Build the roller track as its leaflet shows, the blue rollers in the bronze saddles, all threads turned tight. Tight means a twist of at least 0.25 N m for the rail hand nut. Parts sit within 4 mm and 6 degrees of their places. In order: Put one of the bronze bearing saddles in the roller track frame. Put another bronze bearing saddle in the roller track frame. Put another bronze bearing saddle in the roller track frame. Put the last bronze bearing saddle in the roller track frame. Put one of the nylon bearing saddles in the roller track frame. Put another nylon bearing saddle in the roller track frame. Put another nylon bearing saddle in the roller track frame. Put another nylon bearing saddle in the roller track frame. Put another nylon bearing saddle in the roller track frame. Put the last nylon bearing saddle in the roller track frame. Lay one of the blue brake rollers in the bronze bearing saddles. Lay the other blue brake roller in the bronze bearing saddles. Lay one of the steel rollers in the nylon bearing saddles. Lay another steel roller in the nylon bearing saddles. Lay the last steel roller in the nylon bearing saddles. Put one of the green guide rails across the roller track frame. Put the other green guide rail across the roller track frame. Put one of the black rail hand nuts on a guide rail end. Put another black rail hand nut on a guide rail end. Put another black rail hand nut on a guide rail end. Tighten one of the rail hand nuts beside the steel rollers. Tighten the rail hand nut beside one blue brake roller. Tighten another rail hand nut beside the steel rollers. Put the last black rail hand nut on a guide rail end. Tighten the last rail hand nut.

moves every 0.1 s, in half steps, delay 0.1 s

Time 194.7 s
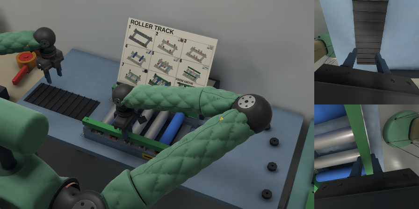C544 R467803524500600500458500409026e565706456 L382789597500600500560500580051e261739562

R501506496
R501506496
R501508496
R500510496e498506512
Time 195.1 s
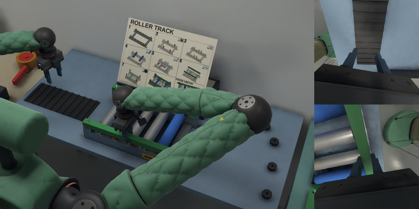C544 R467805523500600500458500409026e565707457 L382789597500600500560500580051e261739562

R499506497
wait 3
R501496498
hold
hold
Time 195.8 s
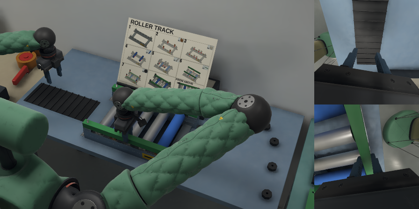C544 R467806524500600500458500409026e565707457 L382789597500600500560500580051e261739562

hold
R501498496500500500511
hold
hold
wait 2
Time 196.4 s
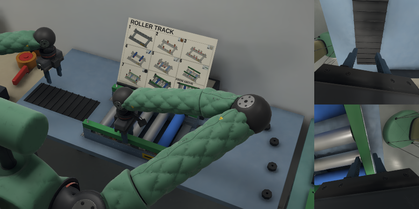C544 R467806523500600500458500409037e565707457 L382789597500600500560500580051e261739562

R501478496
R507448494500500500516
R530432484500494500500
R558434473500486500500e530492422
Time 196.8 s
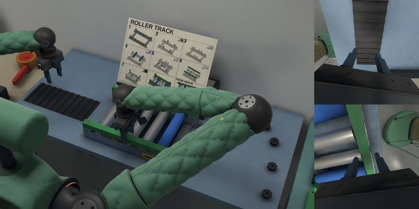C544 R467802523500600500458500409053e565706455 L382789597500600500560500580051e261739562

R585462462500478500500e543514401
R598492456500476500500e548540397
R603512454500474500500e547552394
R603516456500474500500e538550397
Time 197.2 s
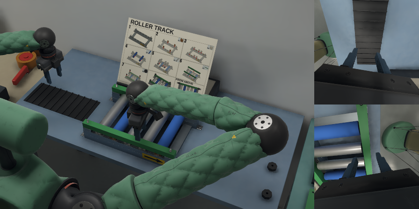C544 R483794516500600500471500404053e574708434 L382789596500600500560500580051e261739562

R601516455500476500500e531552396
R601514455501476498500e525554396
R601516455499474497500e522556397
R601516455499474497500e513554404
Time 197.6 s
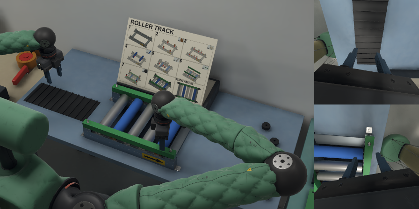C544 R505797507500600501489501401053e581719408 L382789597500600500560500580051e261739562

R603516456500476500500e507554404
R603516456500476500500e503558409
R603516456501476498500e498556416
R601516455499474497500e495548419
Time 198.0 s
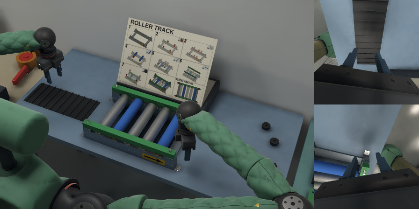C544 R527801498499600501508501400053e583732385 L383789597500600500560500580051e261739562

R601516455499474497500e491544424
R600516457501476498500
R602514458501476498500
R601516455498474499500
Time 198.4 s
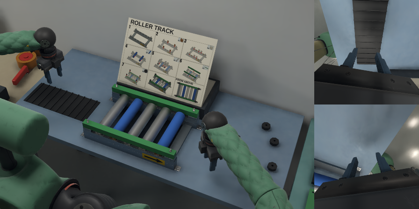C544 R548805489500600501526501404053e581743366 L383789597500600500560500580051e261739562

R603514456498474499500
R603514456501474498500
R600516457501474498500
R600514457501476498500
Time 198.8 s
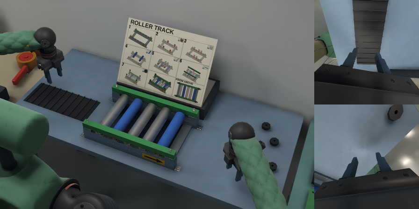C544 R570809479499600500544501410053e577753353 L383789597500600500560500580051e261739562

R598512458499476497500
R596514458499476497500
R579510466501480498500
R554506476501486498500e496508499
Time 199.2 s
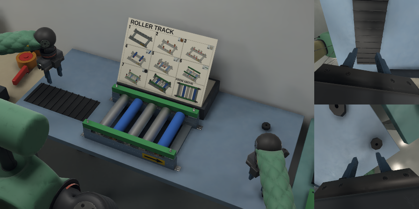C544 R591813470500600500559501419053e573758345 L383789597500600500560500580051e261739562

R528500487501492498500e502504507
Re505498510
hold
hold
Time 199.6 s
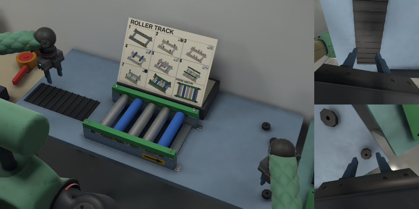C544 R600814467500600501565501424053e572760343 L383789597500600500560500580051e261739562

R498496499
hold
R498502499
R494520498498506499500
R493536497498510499500
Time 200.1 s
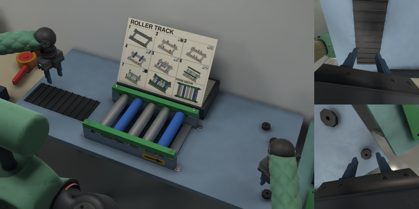C544 R600815467500600501565501424053e572760343 L383789597500600500560500580051e261739562

R494538498
R496530499
R496516499
R498506499
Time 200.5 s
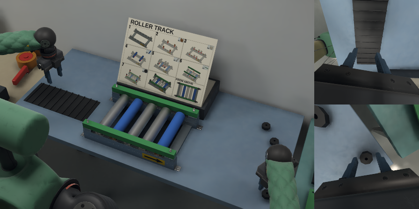C544 R599823467500600500561500421053e572759343 L383789597500600500560500580051e261739562

hold
hold
R496496499500500500460
R496496499500500500460
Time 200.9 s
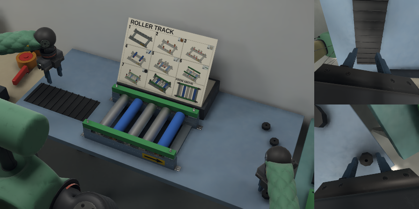C544 R599824467500600500561500421053e572759343 L383789597500600500560500580051e261739562

R498496499500500500460
R498496499500500500462
R498494499
R496474499
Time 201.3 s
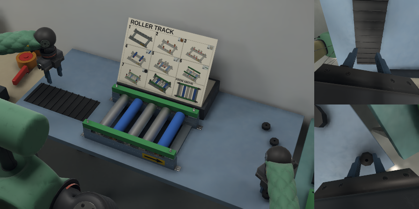C544 R599824467500600500561500421034e572759343 L383789597500600500560500580051e261739562

R496444499
R485416505
R470402510
R446410522498496499500
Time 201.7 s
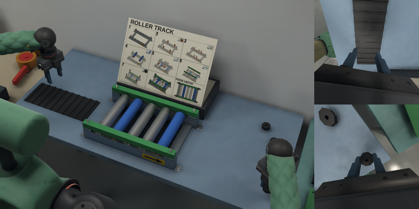C544 R597812468500600500561500421034e572759343 L383789596500600500560500580051e261739562

R423432533498494499500
R408458539500492500500
R398476542500492500500
R396488541500492500500
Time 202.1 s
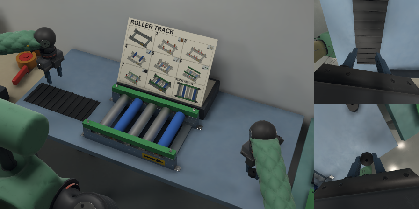C544 R581800475501600500565499424034e575755348 L383789597500600500560500580051e261739562

R394490543499490502500
R395490543501492503500e520462565
R397488544502492501500e520456570
R396488541502492501500e519452574
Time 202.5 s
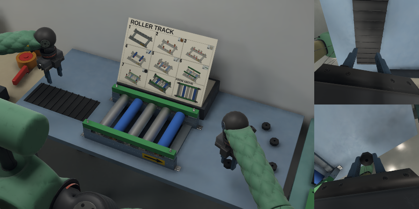C544 R559798484501600500569499428034e578749358 L383789597500600500560500580051e261739562

R396490541499492502500
R394490543499492502500
R395490543500492500500
R394490543502492501500e509450604
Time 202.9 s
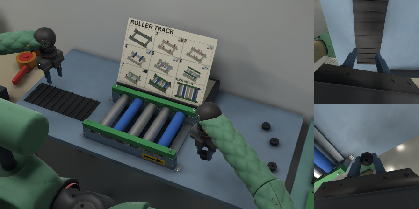C544 R538797493501600499573499432034e582740373 L383789597500600500560500580051e261739562

R395490543502492501500e506446607
R395490543501492503500e499446613
R395488543499492502500e494446622
R395488543500492500500e488450626
